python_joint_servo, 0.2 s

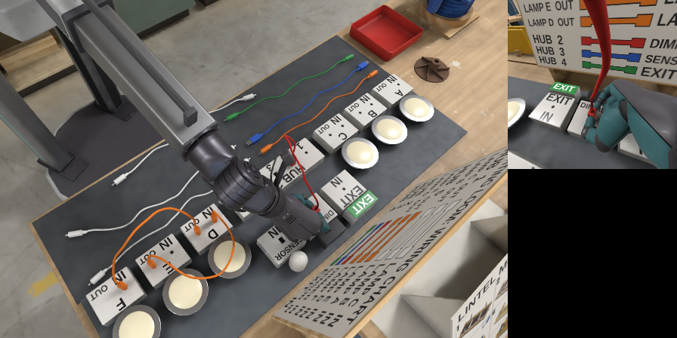R joints 18 77 291 39 -46 0, 899 -141 49, 14 62 -77, 92 -38 -14, 0, tips 18 34 105, 19 61 103, 7 32 71, -8 29 65, -17 31 57. Torso joints 685. Base. Camera 915 -472 769, -22 44 -87, 88 47 1
arm.servo_j([0.316, 1.344, 0.291, 0.687, -0.810, 0.001])
arm.gripper.move(0.000)
arm.move_thumb(0.018, 0.034, 0.105)
arm.move_index(0.019, 0.061, 0.103)
arm.move_middle(0.007, 0.032, 0.071)
arm.move_ring(-0.008, 0.029, 0.065)
arm.move_little(-0.017, 0.031, 0.057)
torso.move(0.685)
base.move(0.000, 0.000, 0.000)

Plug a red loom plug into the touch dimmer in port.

arm.servo_j([0.317, 1.341, 0.292, 0.695, -0.809, -0.004])
arm.move_thumb(0.018, 0.034, 0.104)
arm.move_middle(0.007, 0.032, 0.070)
arm.move_ring(-0.008, 0.029, 0.064)
arm.move_little(-0.016, 0.031, 0.058)
